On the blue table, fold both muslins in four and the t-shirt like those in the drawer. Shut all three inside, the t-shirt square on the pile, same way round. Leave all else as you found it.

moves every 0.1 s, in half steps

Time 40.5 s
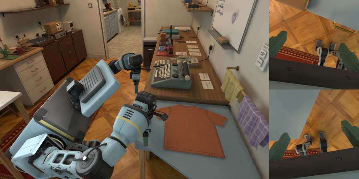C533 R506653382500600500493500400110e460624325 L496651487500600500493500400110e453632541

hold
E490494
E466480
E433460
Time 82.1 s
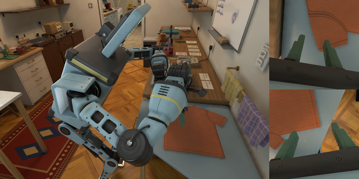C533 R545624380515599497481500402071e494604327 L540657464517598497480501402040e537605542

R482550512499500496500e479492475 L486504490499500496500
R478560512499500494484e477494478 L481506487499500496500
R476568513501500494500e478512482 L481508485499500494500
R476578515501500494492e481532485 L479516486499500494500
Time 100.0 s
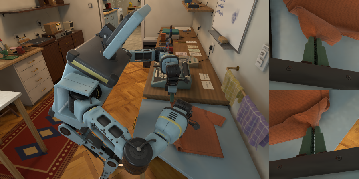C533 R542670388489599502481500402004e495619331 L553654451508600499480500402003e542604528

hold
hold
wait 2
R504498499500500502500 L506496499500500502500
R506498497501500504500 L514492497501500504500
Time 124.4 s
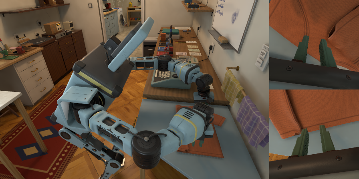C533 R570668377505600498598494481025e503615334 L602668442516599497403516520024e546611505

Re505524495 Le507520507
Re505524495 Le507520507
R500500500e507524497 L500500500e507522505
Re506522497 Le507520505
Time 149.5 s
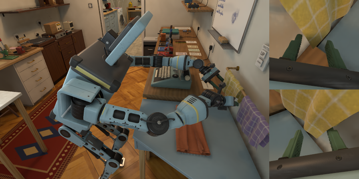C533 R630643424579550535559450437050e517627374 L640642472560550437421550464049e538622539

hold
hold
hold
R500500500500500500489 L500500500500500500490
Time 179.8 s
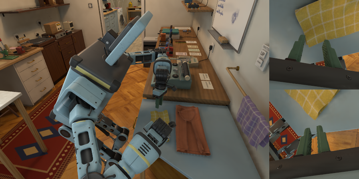C533 R514664388490584553562547437013e461633311 L532662448497599488445488417037e541608533

L505500462519478494500
L505500460518476497500
L504504458514474497500e509486431
L504514455506472499500e505496440
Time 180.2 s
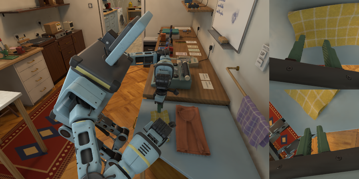C533 R514665388490584553562547437013e461634311 L533663439500600500462500407037e545604516

L503522449502470500500
L502528447500472500500
L503530449500474498503
L502526457498478498500
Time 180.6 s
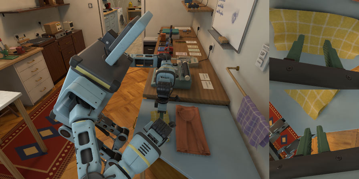C533 R514665388490584553562547437013e461633311 L533669427500600501483501402040e545608504

L500518469498484500500
L501510486
hold
hold
L500500500
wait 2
L500502500
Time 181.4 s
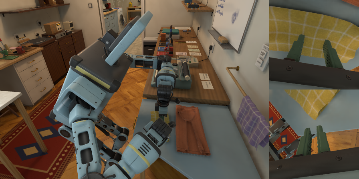C533 R514664388490584553562547437013e461633311 L533671424500600500488500401040e544610500

L500506500
L500510498
L500514498
L500516498
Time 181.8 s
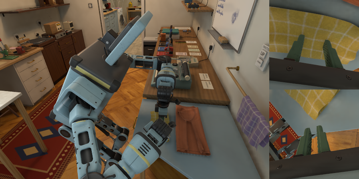C533 R514664388490584553562547437013e461633311 L533673424500600500488500401040e544611500

L500516498
L500514500
L500514500
L500514500
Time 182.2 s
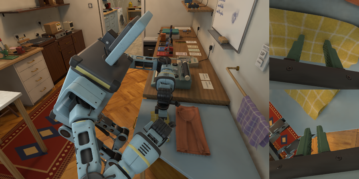C533 R514664388490584553562547437013e461633311 L533676424500600500488500401040e544613500

L498514500
L498512500e500500500
L500508500
hold
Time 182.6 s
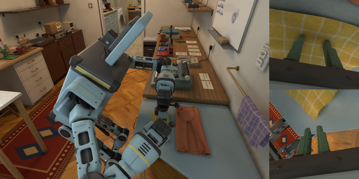C533 R514664388490584553562547437013e461633311 L533679424500600500488500401040e544613499

L500502500500500500497
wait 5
L500504500500500500503
hold
hold
hold
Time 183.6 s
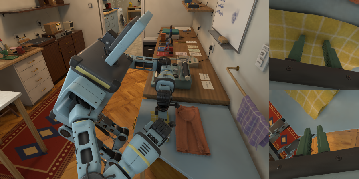C533 R514664388490584553562547437013e461633311 L533679424500600500488500401038e544613499

L500504500500500500503
L500504500500500500503
L500504500500500500497
hold
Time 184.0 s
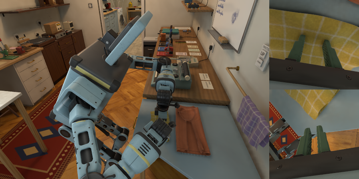C533 R514664388490584553562547437013e461633311 L533679424500600500488500401038e544613499

hold
hold
L500504500500500500497
hold
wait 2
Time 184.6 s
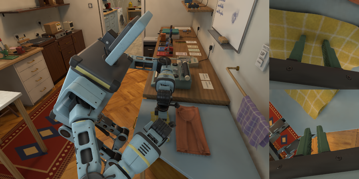C533 R514664388490584553562547437013e461633311 L533679424500600500488500401035e544613499

L500504500500500500496
hold
L500504500500500500497
hold
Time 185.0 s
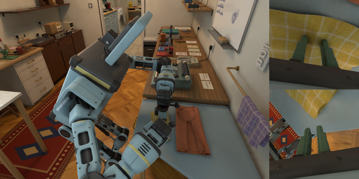C533 R514664388490584553562547437013e461633311 L533679424500600500488500401029e544613499

L500504502500500500497
hold
hold
hold
L500504500502500500495
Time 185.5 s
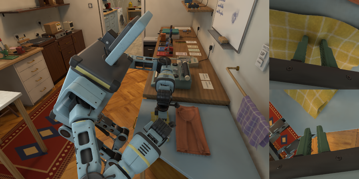C533 R514664388490584553562547437013e461633311 L533679424501600500487500401021e544613500

hold
hold
hold
L500504502500500500496
hold
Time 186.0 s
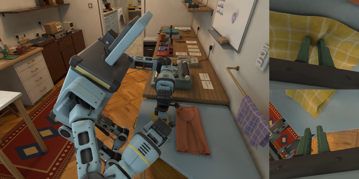C533 R514664388490584553562547437013e461633311 L533679424501600500487500401017e544613499

hold
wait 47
L500504500500500502495
hold
hold
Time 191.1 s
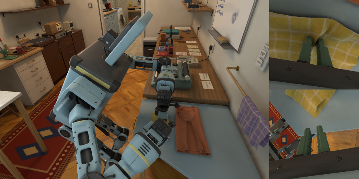C533 R514664388490584553562547437013e461633311 L533679424500600500487500401013e544614499

hold
L500504502500500500496
hold
hold
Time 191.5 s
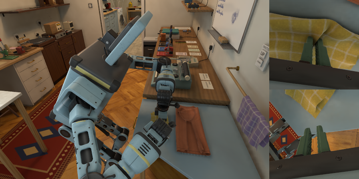C533 R514664388490584553562547437013e461633311 L533679424500600500487500401008e544614499

hold
L500504502502500500495
hold
hold
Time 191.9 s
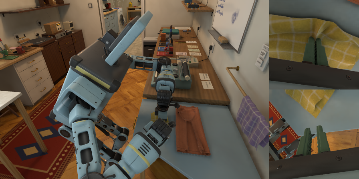C533 R514664388490584553562547437013e461633311 L533679424500600500487500401002e544614499

hold
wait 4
L500504500500500500510
hold
hold
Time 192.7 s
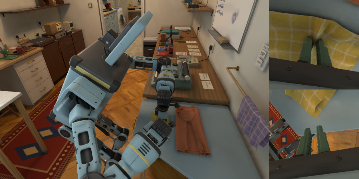C533 R514664388490584553562547437013e461633311 L533679424500600500487500401011e544614499

hold
L498504500500500500505
hold
L500504502500500500504
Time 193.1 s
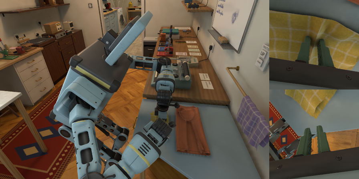C533 R514664388490584553562547437013e461633311 L533679424501600500487500401016e544614499

hold
L500504500500500500505
hold
hold
hold
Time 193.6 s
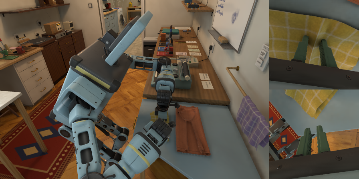C533 R514664388490584553562547437013e461633311 L533679424501600500487500401025e544614499

L500504500500500500505
hold
L500504502500500500504
hold
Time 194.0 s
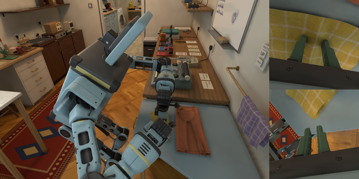C533 R514664388490584553562547437013e461633311 L533679424501600500487500401033e544614499

L500504502502500500505
hold
hold
hold
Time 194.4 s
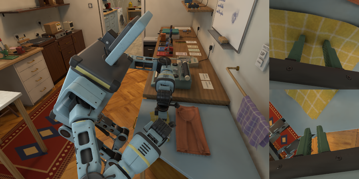C533 R514664388490584553562547437013e461633311 L533679424501600500487500401038e544613499

L500504500500500500505
hold
hold
hold
L498488500
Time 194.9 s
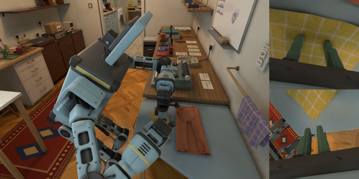C533 R514664388490584553562547437013e461633311 L533678424501600500487500401043e544614499

L500472500
L500460500498500500500
L500454502498502500500
L504458509496508501500
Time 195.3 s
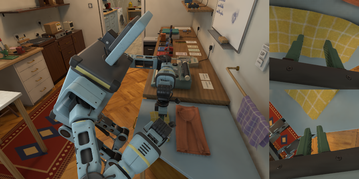C533 R514664388490584553562547437013e461633311 L533669424501600499486499401043e544610500

L506464519492512501500
L508468533490514502500e503482557
L513472546490514502500
L515476560490514502500
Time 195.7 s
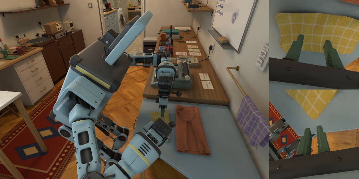C533 R514664388490584553562547437013e461633311 L536663433499600491475491403043e545606512

L518480572490514502500
L521484579490512500500
L521490581492512500500
L517496568494510501500e478498575
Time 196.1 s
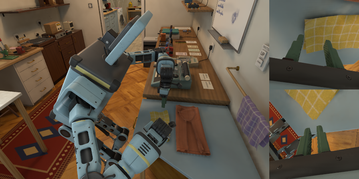C533 R514664388490584553562547437013e461633311 L540659450498599484466484407043e541607533

L512498551496506501500
L507498527
hold
L500502502
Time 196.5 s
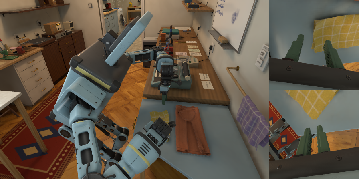C533 R514664388490584553562547437013e461634311 L541659455497598483464483408043e539607541

hold
L500500500
L497502496
L493506495502498502500
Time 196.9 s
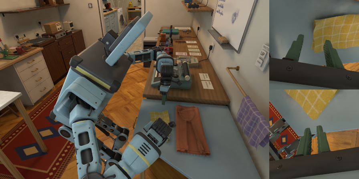C533 R514664388490584553562547437013e461634311 L541660455497599483465483408043e539607541

L486512492504494501500
L482516491506494499500
L482520491506494499500
L482520491506492499500
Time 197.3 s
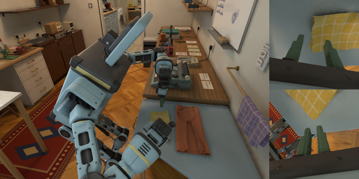C533 R514664388490584553562547437013e461634311 L537664453498599487470487406043e540608537

L482520493508492499500
L485522495508492500500
L487524494506492501500
L491522496506492499500
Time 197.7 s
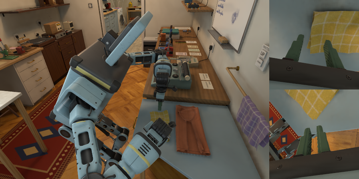C533 R514664388490584553562547437013e461634311 L534669452499600493476493403043e542610533

L493522497506492499500
L494524499506492499500
L496524501506494501500
L498524500
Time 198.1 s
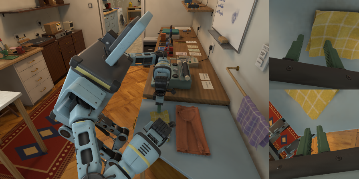C533 R514664388490584553562547437013e461634311 L533674452500600497481497402043e542612529

L500524500
L500522500500500500497e500504498
L500518500
L500512500
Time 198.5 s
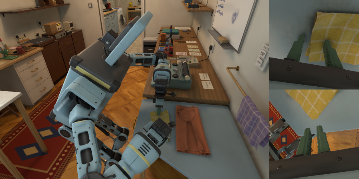C533 R514664388490584553562547437013e461633311 L533678452500600497481497402040e542614529

L500508500
hold
hold
L500502500
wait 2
L502504500
L504504501
L506502501
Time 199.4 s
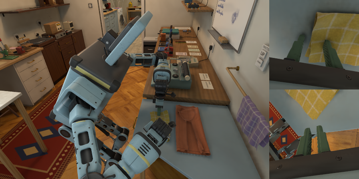C533 R514664388490584553562547437013e461634311 L533679452499600497481497402040e542614529

L508502500
L508502500
L508502500
L508504500
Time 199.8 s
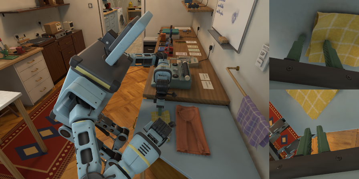C533 R514664388490584553562547437013e461634311 L535679452499600497480497402040e542614529

L509504502
hold
L504502501
L504502501
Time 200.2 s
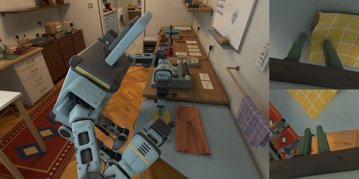C533 R514664388490584553562547437013e461634311 L536679452499600497480497402040e542614529

hold
hold
L502504498502500498495
L499504496502500498490
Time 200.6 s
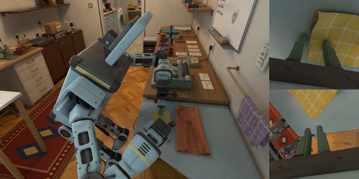C533 R514664388490584553562547437013e461634311 L536679451500600497480497402031e542614529

L499504496
L499504496500500502496
L499504496
L499504496500500500495
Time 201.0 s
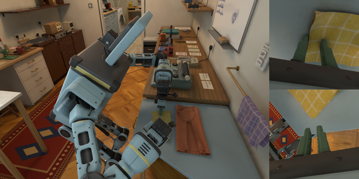C533 R514664388490584553562547437013e461634311 L536679450500600497481497402022e542614528

L499504494
L499504494502500500495
L497504494
L497504494500500500494
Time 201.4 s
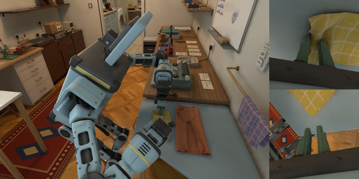C533 R514664388490584553562547437013e461634311 L536679449500600498481498402015e543614527

L499504494
L499504494500500500494
L499504494
L499504494
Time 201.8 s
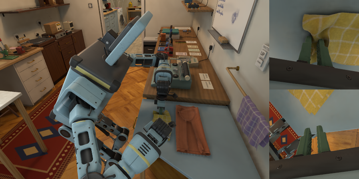C533 R514664388490584553562547437013e461634311 L536679448500600498480498402013e543614526

hold
hold
L498504498500500500490
hold
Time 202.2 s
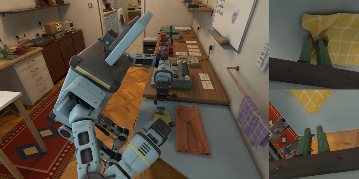C533 R514664388490584553562547437013e461634311 L536679448500600498481498402011e543615525

L500504498500500500494
L500504500500500502494
L498504500500500502494
hold
hold
L500504500500500500500
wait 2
L498504502
